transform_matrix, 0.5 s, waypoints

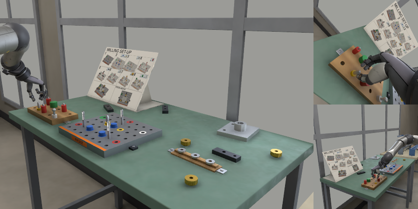R 567 141 77, 0 0 -100, 97 -26 0, 19, tips 13 23 104, 20 55 105, 5 56 105, -9 34 55. Base. Camera -260 -967 421, 83 49 -28, 51 -86 0
matrix: 0.256 0.967 0.000 0.567 0.967 -0.256 -0.003 0.141 -0.003 0.001 -1.000 0.077; gripper: 0.019; thumb: 0.013 0.023 0.104; index: 0.020 0.055 0.105; middle: 0.005 0.056 0.105; ring: -0.009 0.034 0.055
base: 0.000 0.000 0.000

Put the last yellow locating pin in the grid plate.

matrix: 0.256 0.967 0.000 0.566 0.967 -0.256 -0.002 0.139 -0.002 0.001 -1.000 0.046; gripper: 0.020; thumb: 0.013 0.024 0.104
